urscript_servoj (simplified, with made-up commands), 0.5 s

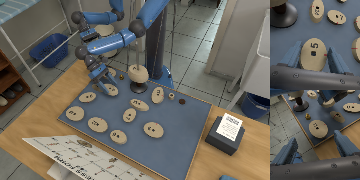R joints 16 -8 125 57 -97 117, 432 -122 119, 35 76 -54, 91 -41 1, 89. L joints -31 40 54 -43 -108 -64, 602 74 64, 11 69 -72, 99 0 15, 65. Torso joints 653. Base. Camera 1073 526 821, -53 -34 -78, -48 87 -5
right: servoj([0.2723, -0.1482, 2.1790, 0.9887, -1.6933, 2.0334])
right: rq_move(12)
left: servoj([-0.5349, 0.6920, 0.9406, -0.7486, -1.8808, -1.1193])
left: rq_move(79)
set_torso([0.653])
set_base([0.000, 0.000, 0.0000])

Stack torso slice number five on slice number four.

left: servoj([-0.5232, 0.7115, 1.0770, -0.5088, -1.8855, -0.5743])
left: rq_move(88)
set_base([0.000, 0.000, -0.0001])
